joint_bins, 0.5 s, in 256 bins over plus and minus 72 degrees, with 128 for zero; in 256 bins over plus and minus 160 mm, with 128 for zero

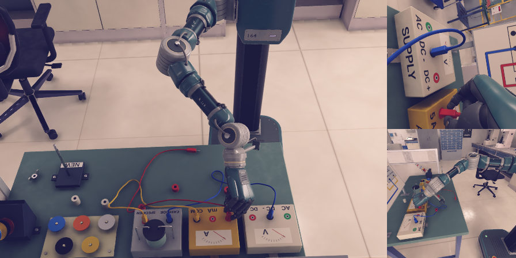R joints 94 21 -109 65 58 -42 16, 772 -79 69, 35 -40 -85, 77 64 2, 2, tips 12 37 123, 15 63 126, 7 45 62, -10 43 56, -22 42 51. Torso joints 574. Base. Camera 1321 -95 1039, -66 -9 -75, -9 100 -4

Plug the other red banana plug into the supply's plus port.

135 133 132 145 127 116 138 29 130 122 130 128 129 128 128 127 136 128 126 132 129 126 134 128 128 128 128
